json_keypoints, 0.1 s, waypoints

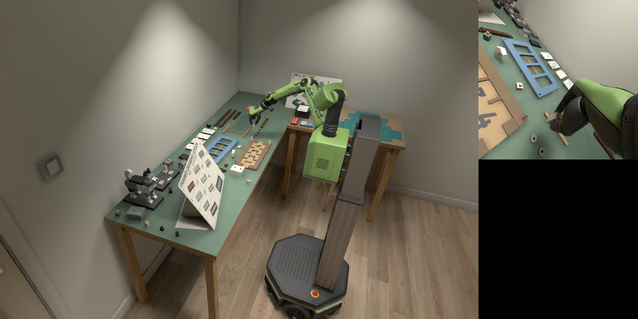R 579 -472 127, 8 -9 -99, 92 38 4, 5, tips 15 31 124, 16 57 126, 7 45 63, -10 43 56. Base. Camera 0 1255 1072, 30 -77 -57, -93 -38 2
{"arm": {"points": [568.9, -460.6, 246.3, 567.5, -476.5, 126.7, 590.4, -467.0, 127.7], "thumb": [15.3, 31.4, 124.4], "index": [16.3, 57.3, 125.7], "middle": [6.8, 45.0, 62.7], "ring": [-9.9, 42.6, 56.0]}, "base": [0.0, 0.0, 0.000]}

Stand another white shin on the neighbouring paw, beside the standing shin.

{"arm": {"points": [566.9, -457.2, 247.0, 568.0, -471.9, 127.5, 586.4, -464.3, 128.4], "thumb": [16.0, 43.5, 121.1], "index": [17.8, 45.7, 122.3], "middle": [6.8, 45.1, 62.7], "ring": [-9.9, 42.6, 55.9]}}
